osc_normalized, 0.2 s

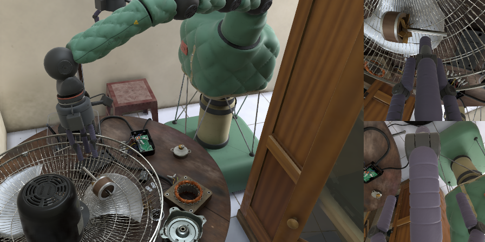R 489 73 270, 0 0 -100, 0 -100 0, 102. L 658 508 153, -12 26 -96, 79 -56 -25, 29. Camera 710 1221 834, -31 -71 -63, -94 34 8

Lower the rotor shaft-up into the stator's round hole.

[0.000, 0.000, 0.000, 0.000, 0.000, 0.000, -1.00, 0.001, -0.002, -0.008, 0.004, 0.009, 0.014, 0.43]
